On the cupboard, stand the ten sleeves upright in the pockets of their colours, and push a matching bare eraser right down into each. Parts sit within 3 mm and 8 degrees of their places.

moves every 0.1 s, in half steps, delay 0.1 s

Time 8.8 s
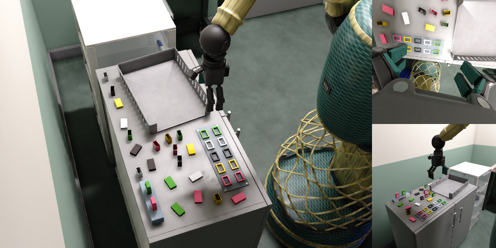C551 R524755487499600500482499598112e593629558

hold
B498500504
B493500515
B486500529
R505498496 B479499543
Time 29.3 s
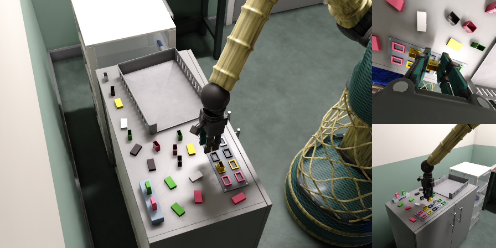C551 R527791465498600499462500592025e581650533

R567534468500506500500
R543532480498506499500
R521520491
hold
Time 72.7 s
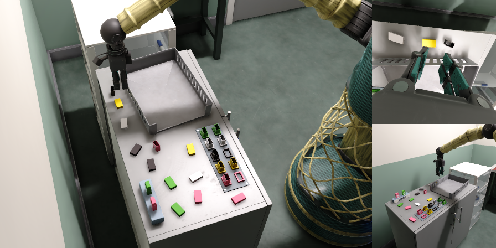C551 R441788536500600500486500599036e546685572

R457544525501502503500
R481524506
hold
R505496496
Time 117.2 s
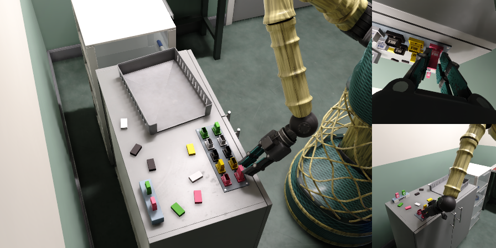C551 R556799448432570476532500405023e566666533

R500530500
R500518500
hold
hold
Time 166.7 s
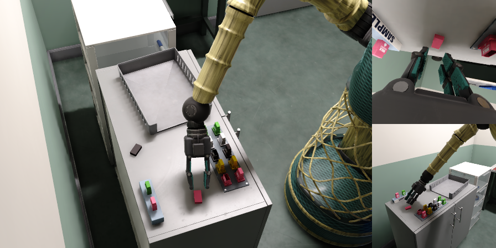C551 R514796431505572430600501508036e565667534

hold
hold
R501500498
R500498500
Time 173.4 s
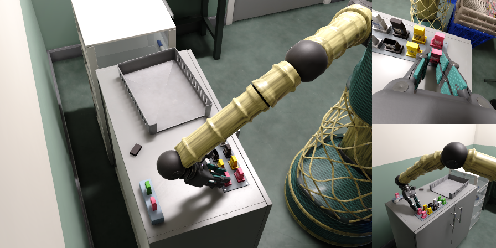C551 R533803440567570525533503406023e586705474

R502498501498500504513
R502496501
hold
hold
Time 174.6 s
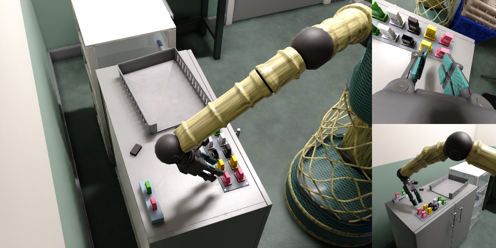C551 R523795445553582520541496409036e589695477

R405486554462474545500
R405492554461474547500e498426554
R404498555461474547500e486428568
R404500555459474546500e477438576
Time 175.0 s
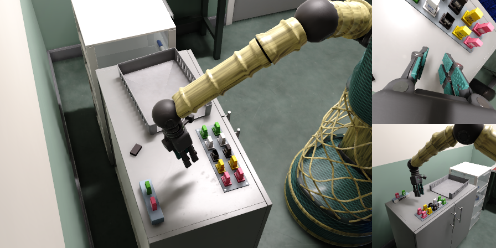C551 R502793456521598500561487422036e589679487

R404502553459474546500e470452577
R405506554461474547500e460462583
R408508553462476545500e448474592
R412508550464478542500e437486605
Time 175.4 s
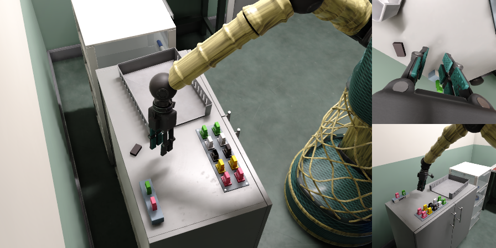C551 R481793467491596472579489440036e582669503

R417510549468480539500e431498613
R424508543469480536500e431508613
R447506531477486526500e450512584
R477502513
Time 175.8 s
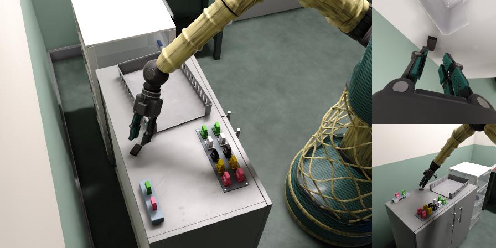C551 R464795477474581448589499454036e568668526

hold
hold
R502502501
R500524500
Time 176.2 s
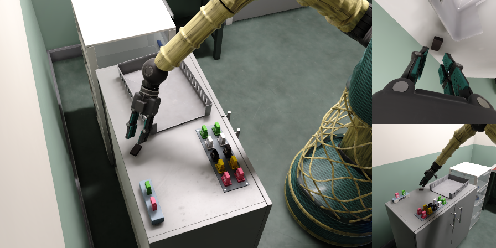C551 R463795478472579446589501455036e565669531

R502544496500502500500
R502544496
R502532501
R502518501
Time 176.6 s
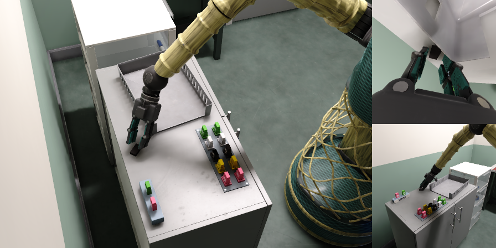C551 R462803477472579446589501454036e562673531

R503510499
hold
hold
R500498500500500500479
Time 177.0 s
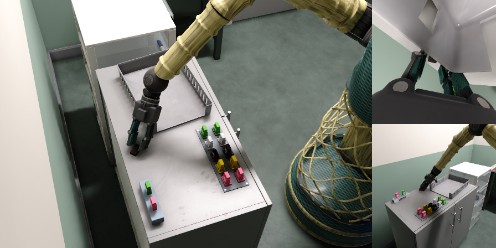C551 R463805477472579446589501454036e560675532

hold
hold
hold
R502500501
hold
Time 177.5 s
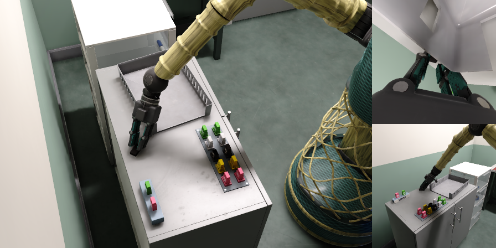C551 R463805477472579446589500454023e560675532

R501500498500500500490
R501500498
hold
hold
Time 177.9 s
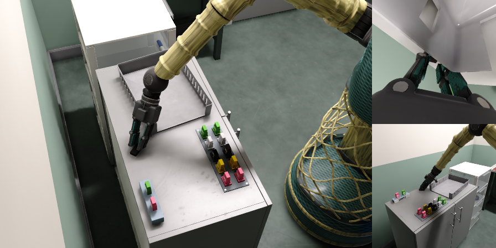C551 R463805477472579446589500454023e560675532

hold
R508486498503502495500
R518470496507504490500
R540464490518510480500e555476423
R559468484526514469500e564482405
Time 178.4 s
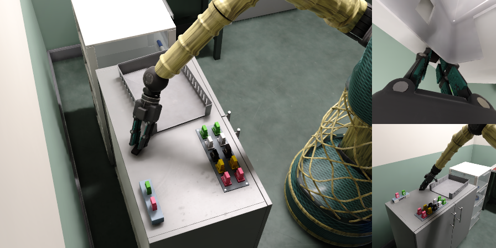C551 R464802477474581448588498453023e564672527

R566470483533518463500e567492397
R570472483538520459500e570510386
R576474482540522456500e565532383
R579478479539522453500
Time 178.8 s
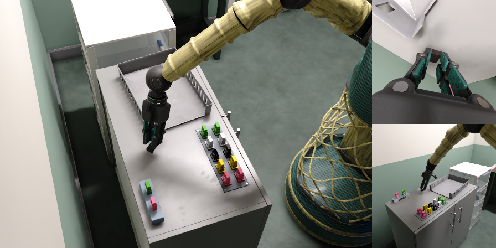C551 R478796474491595470579489440023e578670506

R581482480540522451500
R580484482542522452500
R580488482542522452500
R581492480540524451500
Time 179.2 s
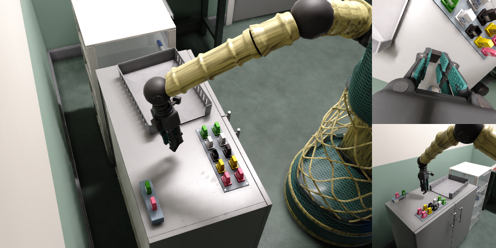C551 R496792470522598498563485424023e588680487

R580496482541524449500e478556481
R581498484541522449500e472552492
R577500484537522452500
R568502487533520459500
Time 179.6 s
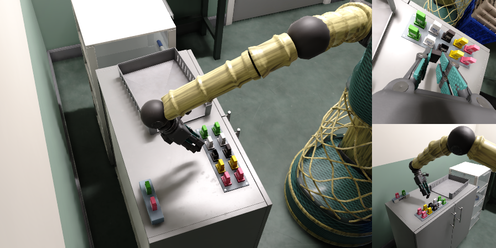C551 R513791467556581520544492411023e586692482

R553504490526514469500
R528504495512508482500
R508504498
hold
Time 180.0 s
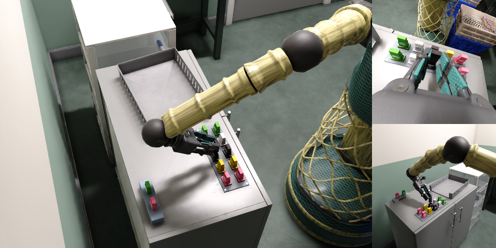C551 R525792465574562526533500406023e583700479

R500502500
hold
hold
R500508500
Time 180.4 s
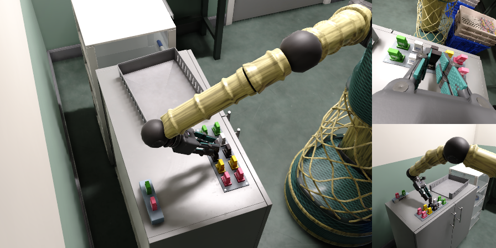C551 R524792465575561526533500405023e583700479

R500516500497500501500
R500516500
R500512500
R502510501
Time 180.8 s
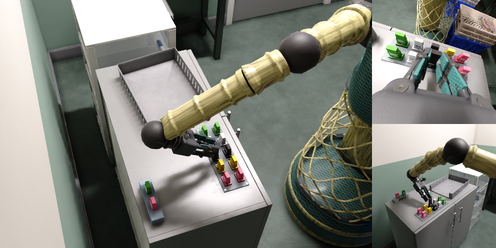C551 R524795465575562525533499405023e582702479

R502512501
R500510500
hold
hold
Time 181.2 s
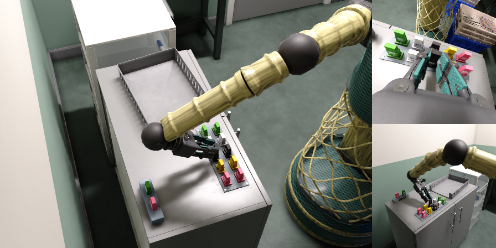C551 R524797465575561525533499405023e581703479

R502514501
R502524501
R502536501
R502542501
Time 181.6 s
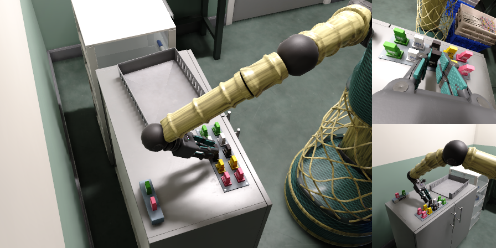C551 R524798465575561525533499405023e581704479

R502532501
R502518501
R502514501
hold
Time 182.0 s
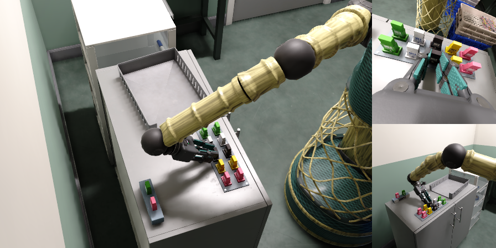C551 R524803465575561525533499405023e580708479

hold
R502506501
R502498501501500503513
R502496501
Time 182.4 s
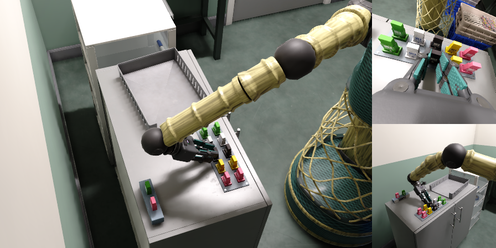C551 R524803465575561525533499405023e580707479

hold
hold
hold
hold
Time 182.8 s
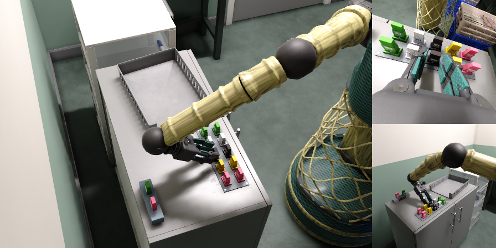C551 R524802465575561525533499405036e581707479

R496472498
R490442497
R480420494
R476418494
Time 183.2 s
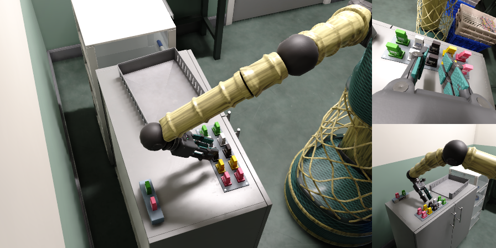C551 R523794464575562525533499405036e581704479

R480424494
R488436496499500497524e491468525
R495460497e489474524
R497486501500500500500
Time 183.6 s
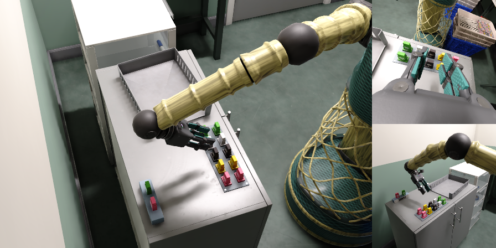C551 R519778463575561525533499405042e581697483

hold
hold
hold
hold
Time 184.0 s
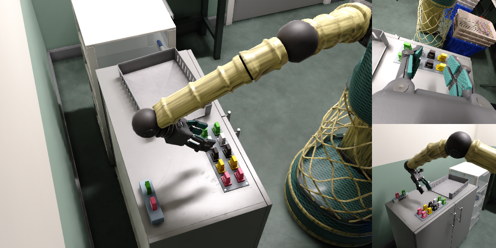C551 R519778463575561525533499406060e580696484

hold
hold
hold
hold
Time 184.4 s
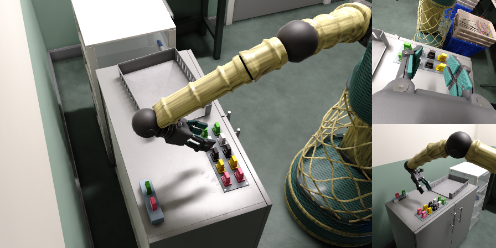C551 R519778463575561525533499405060e580696484

hold
hold
hold
